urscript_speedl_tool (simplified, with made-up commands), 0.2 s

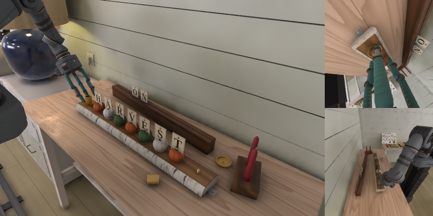R -345 482 956, 48 85 -22, 52 -8 85, 54. Base. Camera 570, 1 49 87, 100 -3 0

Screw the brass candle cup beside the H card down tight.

speedl(in_tool([0.010, -0.003, 0.013, 0.22, 0.71, -0.04]), a=5)
rq_move(147)
set_base([0.000, 0.000, 0.00])
